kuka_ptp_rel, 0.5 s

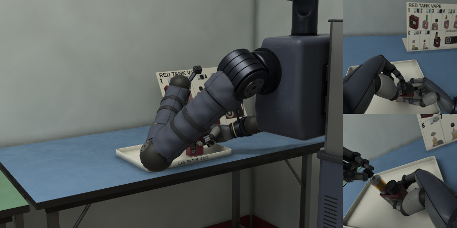R joints 43 43 -80 110 -17 -31 149, 519 -6 53, 20 88 -42, 97 -22 0, 23, tips 16 27 124, 25 65 126, 6 65 125, -10 43 56, -22 42 51. L joints 36 28 -38 119 37 -73 69, 524 21 151, 1 -63 -78, -100 -2 0, 2, tips 13 -33 124, 16 -57 125, 6 -44 68, -10 -40 61, -21 -39 55. Torso joints 629. Base. Camera -810 1141 532, 77 -60 -21, -62 -79 -2

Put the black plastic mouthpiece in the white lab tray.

R: PTP_REL {A1 -0.01, A2 0.03, A3 0.02, A4 -0.03, A5 -0.01, A6 0.07, A7 0.03}
R: GRIP(8.1)
L: PTP_REL {A1 6.62, A2 3.67, A3 2.28, A4 -13.60, A5 25.07, A6 5.21, A7 -25.90}
L: GRIP(0.0)
L: SET_thumb({thumb_x 0.4, thumb_y -0.1, thumb_z 0.5})
L: SET_middle({middle_x 0.1, middle_y -0.2, middle_z -4.0})
L: SET_ring({ring_x 0.1, ring_y -0.8, ring_z -2.5})
L: SET_little({little_x -1.2, little_y -1.3, little_z -4.0})
